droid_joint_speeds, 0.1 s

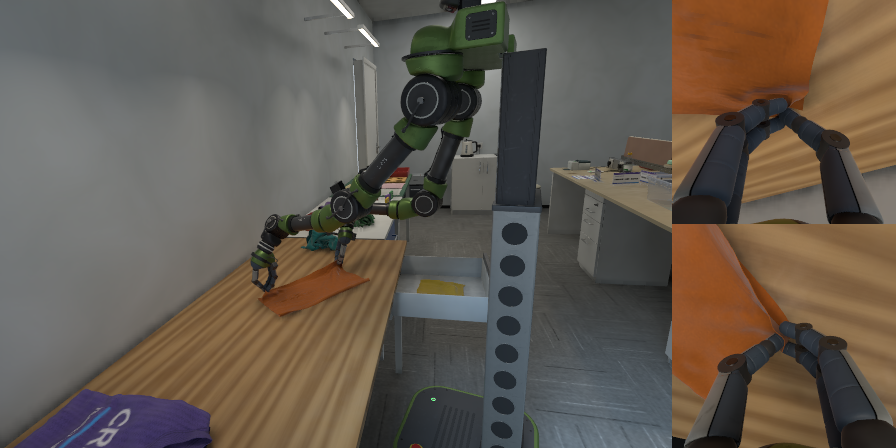R joints 2 13 77 42 -99 55, 560 -142 827, 24 14 -96, 52 -86 0, 0, tips 0 -5 146, 12 4 147, -12 2 146. L joints -9 36 41 -41 -66 -91, 704 188 828, 8 -4 -100, 42 91 0, 0, tips 0 3 145, 12 -5 146, -12 -5 146. Torso joints 699. Base. Camera -142 1185 1411, 45 -85 -27, -89 -45 -6

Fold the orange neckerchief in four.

[-0.02, 0.03, -0.05, 0.00, 0.03, 0.00, 1.00, 0.000, 0.000, 0.000, 0.000, 0.000, 0.000, 0.000, 0.000, 0.000, 0.00, -0.01, 0.01, 0.00, 0.00, 0.00, 1.00, 0.000, 0.000, 0.000, 0.000, 0.000, 0.000, 0.000, 0.000, 0.000, 0.000, 0.000, 0.000, 0.00]
